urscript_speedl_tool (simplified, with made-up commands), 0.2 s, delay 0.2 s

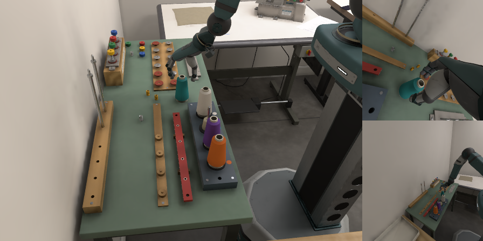R 6 577 882, 0 100 0, -97 0 26, 62, tips 15 8 125, 21 85 125, 4 85 125. Base. Camera 1513, 0 67 74, 100 0 0

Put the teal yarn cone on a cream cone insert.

speedl(in_tool([0.000, 0.000, 0.024, 0.00, 0.00, 0.00]), a=5)
rq_move(89)
set_thumb([0.000, 0.000, 0.000])
set_index([0.000, 0.000, 0.000])
set_middle([0.000, 0.000, 0.000])
set_base([0.000, 0.000, 0.00])
